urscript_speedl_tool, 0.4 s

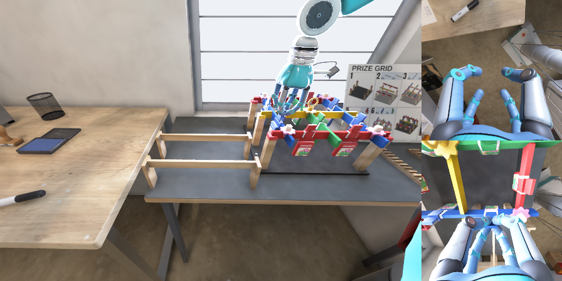R 214 202 402, -1 100 1, -73 0 -68, 5, tips 0 -9 123, 10 0 122, 0 9 123, -10 0 123. L -393 58 11, 0 100 0, 82 0 58, 48, tips 0 31 123, 31 0 123, 0 -31 123, -31 0 123. Base. Head -32 38. Camera 1140, 0 62 79, 100 0 0

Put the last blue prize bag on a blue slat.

speedl(in_tool([-0.002, 0.002, 0.025, 0.00, 0.00, 0.00]), a=5) # right
rq_move(255) # right
set_thumb([0.000, 0.000, 0.000]) # right
set_index([0.000, 0.000, 0.000]) # right
set_middle([0.000, 0.000, 0.000]) # right
set_ring([0.000, 0.000, 0.000]) # right
speedl(in_tool([0.000, 0.000, 0.000, 0.00, 0.00, 0.00]), a=5) # left
rq_move(158) # left
set_thumb([0.000, 0.000, 0.000]) # left
set_index([0.000, 0.000, 0.000]) # left
set_middle([0.000, 0.000, 0.000]) # left
set_ring([0.000, 0.000, 0.000]) # left
set_base([0.000, 0.000, 0.000])
set_head([0.00, 0.00])
